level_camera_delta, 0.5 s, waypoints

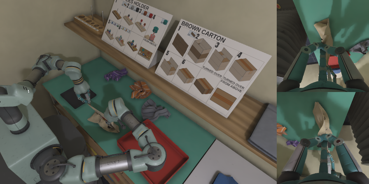R -112 864 621, -23 90 37, -96 -13 -25, 0, tips 0 -6 146, 8 -1 147, -3 7 147. L -267 863 747, 22 97 -10, 35 2 94, 0, tips 0 3 145, 8 -3 148, -6 -3 148. Base. Camera 1043, 4 71 70, 100 -6 0

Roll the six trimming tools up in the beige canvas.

R476531475482506508540t500527481i464485469m530477470 L476532472493501500540t500476483i466518470m535520467 B500500500
